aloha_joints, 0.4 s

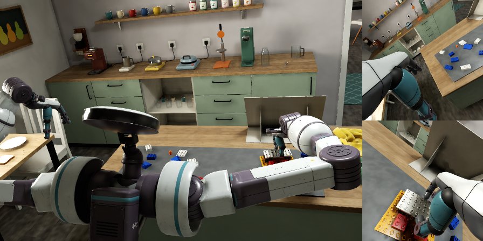R joints 143 74 -118 99 -91 45 -166, 762 -465 62, 0 6 -100, 97 23 1, 33, tips 24 22 139, 24 94 141, 9 56 79. L joints 118 107 -32 131 110 -96 31, 361 459 395, 0 0 -100, -100 0 0, 119, tips 21 14 152, 30 -130 154, 6 -130 154. Torso joints 372. Base. Camera -707 -503 962, 85 31 -42, 28 -95 -13
[2.057, 1.860, -0.565, 2.281, 1.920, -1.681, 0.537, 1.00, 0.021, 0.014, 0.152, 0.030, -0.130, 0.154, 0.006, -0.130, 0.154, 2.502, 1.298, -2.057, 1.733, -1.581, 0.785, -2.905, 0.28, 0.024, 0.022, 0.139, 0.024, 0.094, 0.141, 0.009, 0.056, 0.079, 0.372, 0.000, 0.000, 0.000]

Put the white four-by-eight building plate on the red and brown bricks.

[2.057, 1.860, -0.565, 2.281, 1.920, -1.681, 0.537, 1.00, 0.021, 0.013, 0.152, 0.030, -0.130, 0.154, 0.006, -0.130, 0.154, 2.491, 1.294, -2.054, 1.724, -1.557, 0.779, -2.929, 0.15, 0.024, 0.031, 0.137, 0.025, 0.084, 0.138, 0.009, 0.056, 0.079, 0.372, 0.000, 0.000, 0.000]
